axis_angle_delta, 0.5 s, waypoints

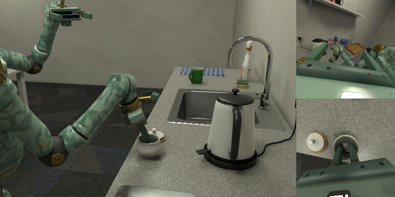R 512 -260 71, 36 -14 -92, -39 -92 -1, 22. L 403 58 464, 4 -100 -7, -100 -4 -1, 110. Camera 31 -1008 513, 52 79 -32, 84 -55 -1

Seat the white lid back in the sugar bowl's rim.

right position: 3.5 6.1 3.6; rotation: 0.02 -0.05 1.00 17.6; gripper: 4.4
left position: 0.0 0.0 0.0
